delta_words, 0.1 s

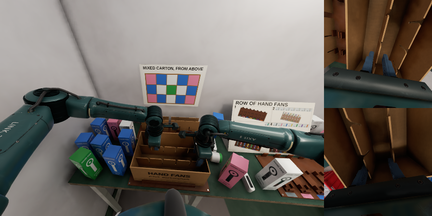R 163 483 272, 0 100 0, 7 0 100, 53. L -26 463 324, 2 99 11, -8 11 -99, 24. Base. Head 5 36. Camera 576, 0 59 81, 100 0 0

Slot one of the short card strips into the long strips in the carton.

R right 0 L left 10 up 32 near 15 tipaway 1 tipleft 2 B500500500
